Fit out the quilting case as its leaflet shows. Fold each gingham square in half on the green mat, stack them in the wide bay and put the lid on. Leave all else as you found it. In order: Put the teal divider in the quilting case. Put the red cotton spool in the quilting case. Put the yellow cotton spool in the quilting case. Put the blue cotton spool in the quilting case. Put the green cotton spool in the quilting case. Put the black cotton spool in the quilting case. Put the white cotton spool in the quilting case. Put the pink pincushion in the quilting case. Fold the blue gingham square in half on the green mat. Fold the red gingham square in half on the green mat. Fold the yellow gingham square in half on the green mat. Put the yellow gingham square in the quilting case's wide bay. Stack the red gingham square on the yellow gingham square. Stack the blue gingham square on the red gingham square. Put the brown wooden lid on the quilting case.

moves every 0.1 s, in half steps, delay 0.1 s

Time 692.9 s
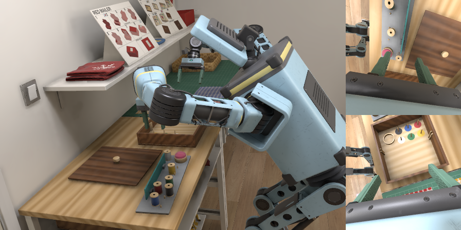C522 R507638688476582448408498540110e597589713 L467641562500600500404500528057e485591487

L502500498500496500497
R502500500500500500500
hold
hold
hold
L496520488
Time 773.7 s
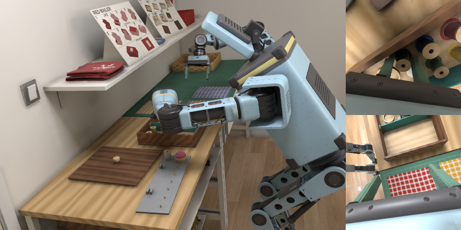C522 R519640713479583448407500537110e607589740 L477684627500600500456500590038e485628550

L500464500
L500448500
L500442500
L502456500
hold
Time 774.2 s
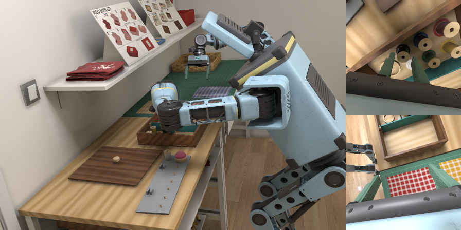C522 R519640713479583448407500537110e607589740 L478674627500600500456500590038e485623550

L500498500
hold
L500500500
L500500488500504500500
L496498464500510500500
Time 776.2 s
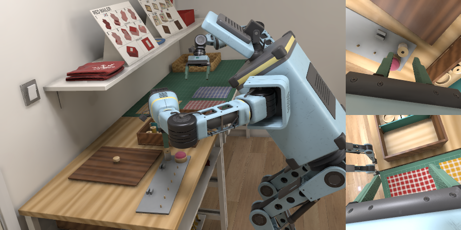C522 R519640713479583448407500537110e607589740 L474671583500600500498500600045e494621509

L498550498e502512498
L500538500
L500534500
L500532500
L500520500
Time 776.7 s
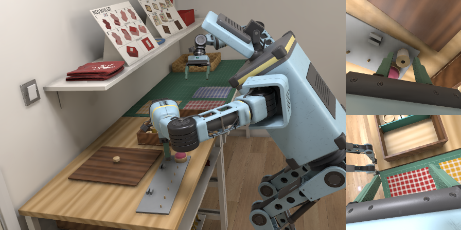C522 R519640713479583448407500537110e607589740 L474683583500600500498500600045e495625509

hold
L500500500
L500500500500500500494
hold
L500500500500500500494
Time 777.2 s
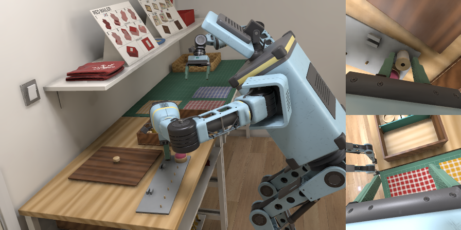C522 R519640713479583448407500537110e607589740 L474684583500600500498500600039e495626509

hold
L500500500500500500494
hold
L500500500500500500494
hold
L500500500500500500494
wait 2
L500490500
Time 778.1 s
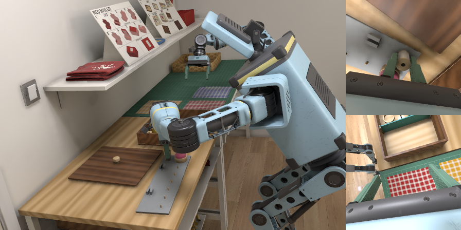C522 R519640713479583448407500537110e607589740 L474684583500600500498500600028e495626509

L500482500
L500480500
L500478500
L500470500
L500462500
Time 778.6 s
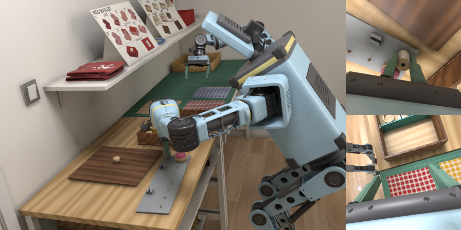C522 R519640713479583448407500537110e607589740 L474680583500600500498500600028e495625509

L500458500
L501458504
L503464520
L506470538
L508484549500494500500
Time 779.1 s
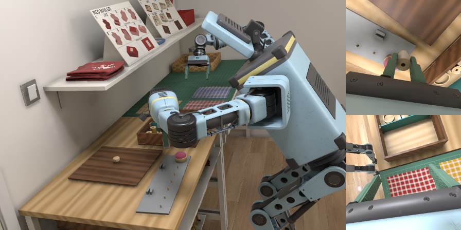C522 R519640713479583448407500537110e607589740 L474669584500600500498500600028e494621510

L507496558500488500500e479492548
L510500571500484500500
L514500587500480500500
L515500595500478500500
L515500595500478500500
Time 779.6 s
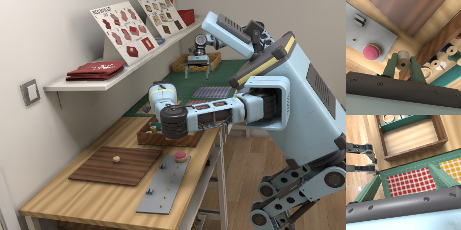C522 R519640713479583448407500537110e607589740 L477667602500600500486500599028e487620527

L515500593500478500500
L515500593502478500500
L515500595502478502500e500492589
L515500591500478502500
L512500573500482500500
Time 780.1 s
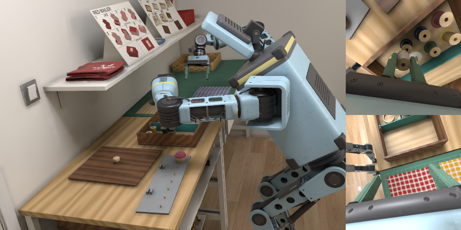C522 R519640713479583448407500537110e607589740 L481667628500600500465500594028e485619552

L509502553502488500500
L503512528502494500500
L501524508
L500530500
L500526498
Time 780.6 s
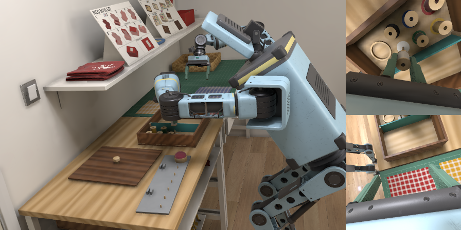C522 R519640713479583448407500537110e607589740 L482670641500600500456500590028e486620564

L500516498
L500506500
hold
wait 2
L500502500
L500504500
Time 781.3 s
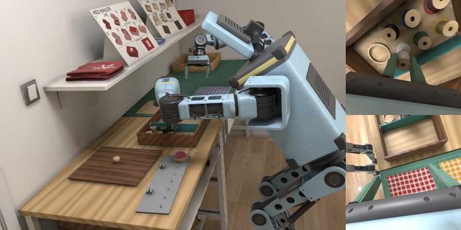C522 R519640713479583448407500537110e607589740 L482674640500600500456500590028e486622563

L500504500
L500506500
L500508500
L500508500
L500508500
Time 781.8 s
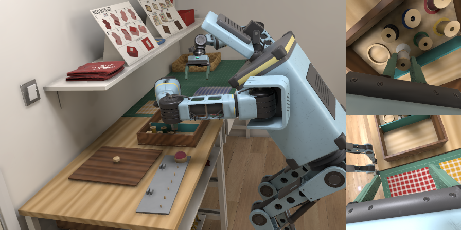C522 R519640713479583448407500537110e607589740 L482675641500600500456500590028e486623563

L500508500
L500508500
L500508500
L500508500
L500512500
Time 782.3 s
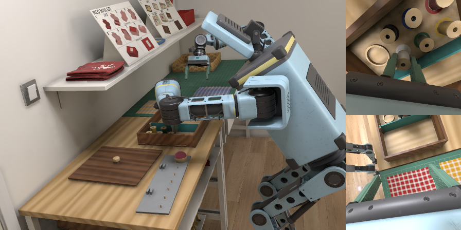C522 R519640713479583448407500537110e607589740 L482678640500600500456500590028e486624563

L500516500
L500518500
L500518500
L500514500
L500510500
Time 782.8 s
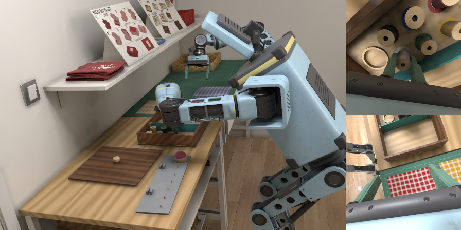C522 R519640713479583448407500537110e607589740 L482682640500600500456500590028e486626563

L500510500
L500510500
hold
hold
L500504500500498500510
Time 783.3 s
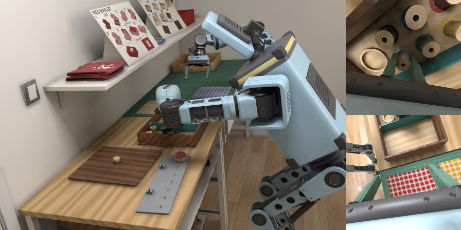C522 R519640713479583448407500537110e607589740 L482684640500600500456500590028e486627563

hold
L500502500
hold
hold
L500498500
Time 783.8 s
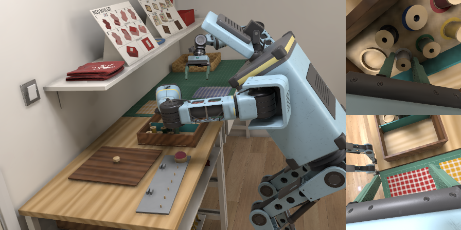C522 R519640713479583448407500537110e607589740 L482684640500600500455500589038e486627563

hold
L500496500
L500492500
L500474500
L500456500
L500448500
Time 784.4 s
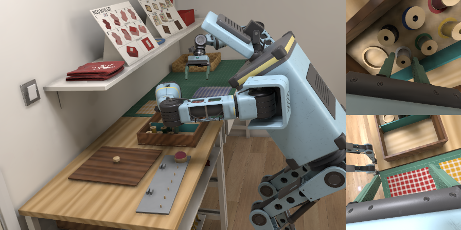C522 R519640713479583448407500537110e607589740 L482680641500600500455500589038e486626563

L500450500
L500470500
hold
L500500500
hold
L501500496500502500503
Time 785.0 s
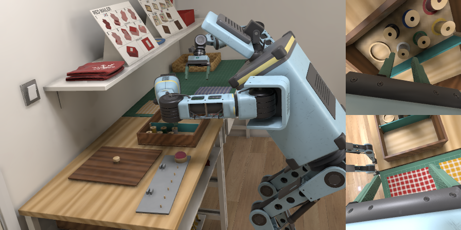C522 R519640713479583448407500537110e607589740 L482672641500600500455500589038e486621564

L502500475500508500500
L504500451500514500505
L505500428500522500500
L506500414500526500506
L507500406500528500500e499494407
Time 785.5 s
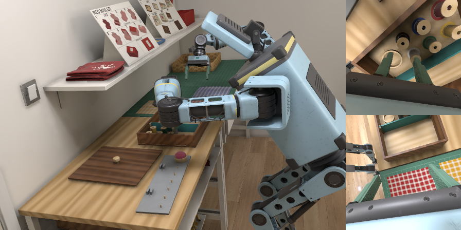C522 R519640713479583448407500537110e607589740 L483671629500600500468500595052e485622554

L507500404500528500506
L507500406498528500500
L509500405498530500505
L507500406500530500500
L507500406500528498506
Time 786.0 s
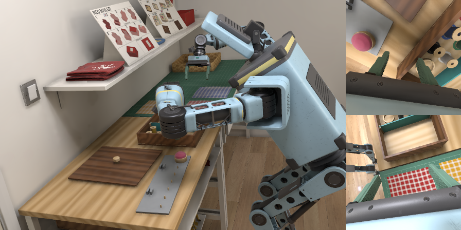C522 R519640713479583448407500537110e607589740 L486671602499600500495500600063e487621528

L507500408498528498500
L508500410498526500500
L506502426500522500500
L504502447500516500500e530494448
L502512473e516496475
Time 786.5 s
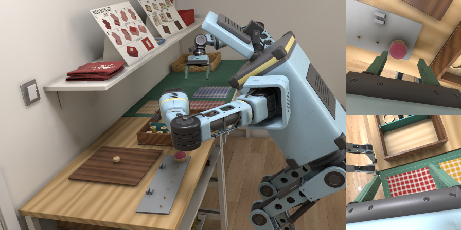C522 R519640713479583448407500537110e607589740 L488672580500600501518499598069e497622504

L501522494498502500503
L500528500
L498526500
L500516500
hold
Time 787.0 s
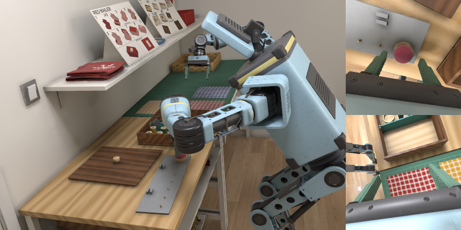C522 R519640713479583448407500537110e607588740 L488677577500600499520501598072e499623501

hold
hold
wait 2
L498516500
L498532500
L500538500
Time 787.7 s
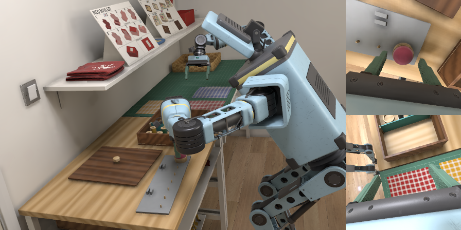C522 R519640713479583448407500537110e607588740 L488680578499600500520500598072e499624501

L500534500
L500522500
hold
hold
L500498500502500500495
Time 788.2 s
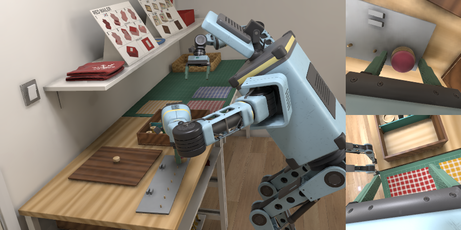C522 R519640713479583448407500537110e607588740 L488686577500600500520501598072e499626502

hold
L502500500500500500495
L502500500500500500495
L500500500
L500500500500500500495
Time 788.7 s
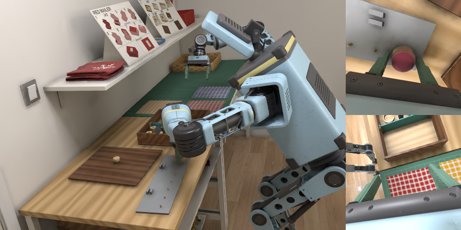C522 R519640713479583448407500537110e607588740 L488686577500600500520500598062e499626501

hold
L500500500500500500495
hold
L500500500500500500495
hold
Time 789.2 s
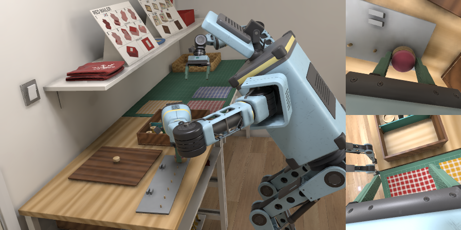C522 R519640713479583448407500537110e607588740 L488686577500600500520500598053e499626501

L500500500500500500495
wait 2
L500492500
L500482500
L500478500
L500478500
L500470500
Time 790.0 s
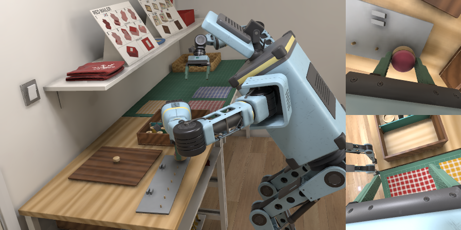C522 R519640713479583448407500537110e607588740 L488682577499600500520500598052e499625501

L500462500
L500458500
L500460502e497478505
L503462518
L506468538
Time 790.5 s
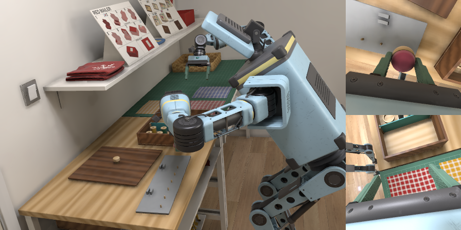C522 R519640713479583448407500537110e607589740 L488672578499600500520500598052e499621501

L508482547
L508494551
L510500563
L512502575
L513500583
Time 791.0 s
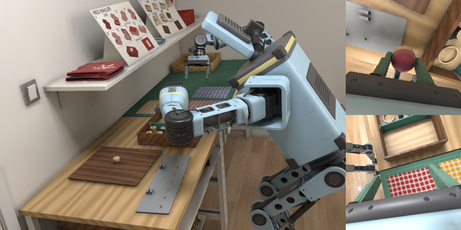C522 R519640713479583448407500537110e607589740 L490668593500600500520500598052e492620514

L513500583500500500500e475494585
L513500583e480494586
L513500583e485496583
L515500581e491498581
L513498579e495496582
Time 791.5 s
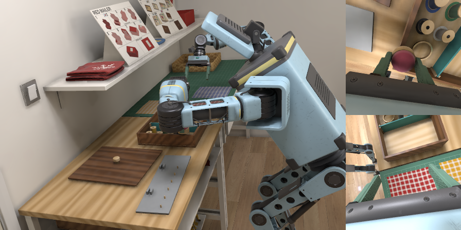C522 R519640713479583448407500537110e607589740 L494668616500600500520500598052e485620537

L511502565
L508502547
L504520524
L501544506
L500554498
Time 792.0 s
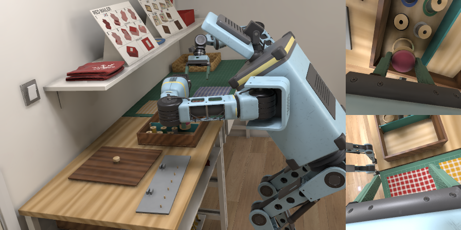C522 R519640713479583448407500537110e607589740 L496672629500600500520500598052e485620553

L500552500
L500532500
hold
hold
hold
hold
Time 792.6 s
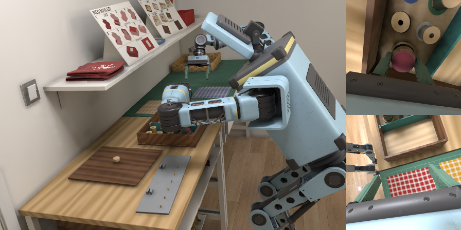C522 R519640713479583448407500537110e607589740 L496681629500600500520500598052e485626552

L500502500
L500506500
L500508500
L498508500
L498508500
L500508500
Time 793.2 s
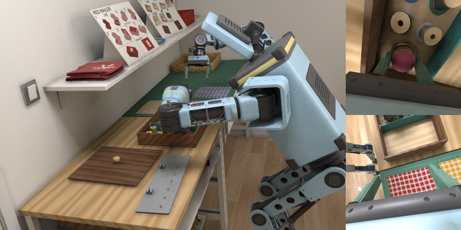C522 R519640713479583448407500537110e607589740 L496682629500600500520500598052e485626552

L500506500
L500506500
L500508500
L500508500
L500508500
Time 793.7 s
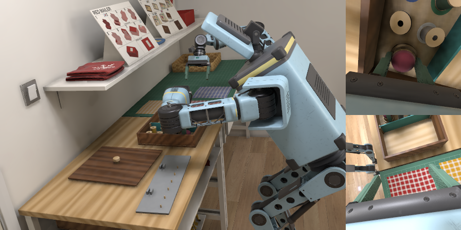C522 R519640713479583448407500537110e607589740 L496684629500600500520500598052e485628552

L500506500
L500504500
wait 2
L500504500500500498514
hold
L500504500500500500500
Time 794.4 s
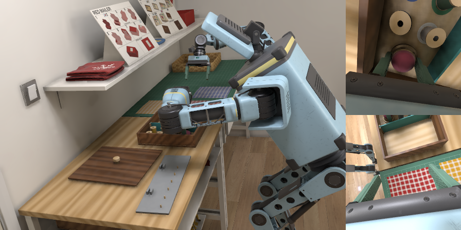C522 R519640713479583448407500537110e607589740 L496685629500600500520500598060e485628552

L500500500
hold
L500498500
hold
L500496500
L500480500
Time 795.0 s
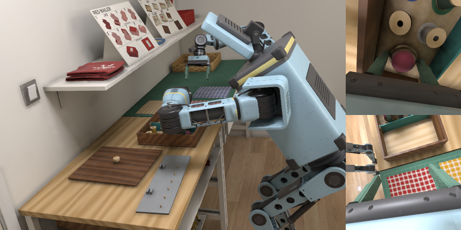C522 R519640713479583448407500537110e607589740 L496685629500600500520500598066e485628552

L500454500
L500438500
L502434500
L500434500e500460502
L500434500
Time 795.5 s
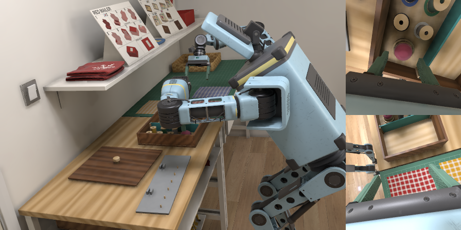C522 R519640713479583448407500537110e607589740 L496671629500600500520500598066e485622552

L500448500
L500476500
hold
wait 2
E494499
E476497
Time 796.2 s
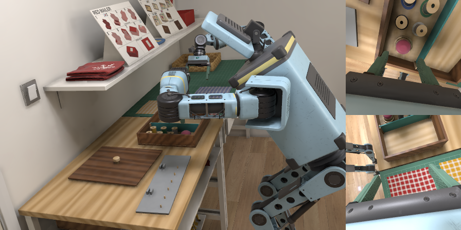C522 R519640713479583448407500537110e607589740 L496662629500600500520500598066e485616553

E447493
E415490
E386487
E363484
E348482
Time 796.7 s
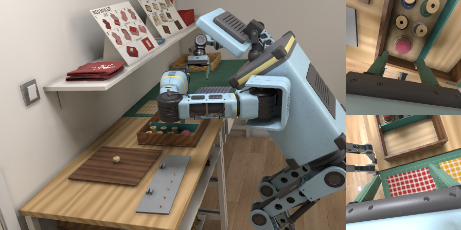C522 R519640713479583448407500537110e607589740 L496662629500600500520500598066e485616553

E342481
E346482
E358483
E378486
E406489
